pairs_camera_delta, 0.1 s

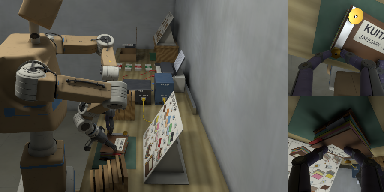R -154 238 1524, 44 55 71, -70 -28 65, 33, tips 0 -25 146, 0 24 147. L -176 176 1651, -3 93 37, 36 36 -86, 17, tips 0 17 145, 0 -17 146. Base. Camera 859, 2 -93 -37

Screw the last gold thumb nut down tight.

R: position x=-1 y=+4 z=+1 rotation rx=-0.4 ry=-0.1 rz=+0.3 grip=+5 thumb thumb_x=+0 thumb_y=-2 thumb_z=+1 index index_x=+0 index_y=+2 index_z=+1 | L: position x=+0 y=-1 z=+0 rotation rx=-0.1 ry=+2.2 rz=+0.9 grip=-15 thumb thumb_x=+0 thumb_y=-22 thumb_z=-10 index index_x=+0 index_y=+31 index_z=-17 | base forward=+0 left=+0 turn_left=+0.0
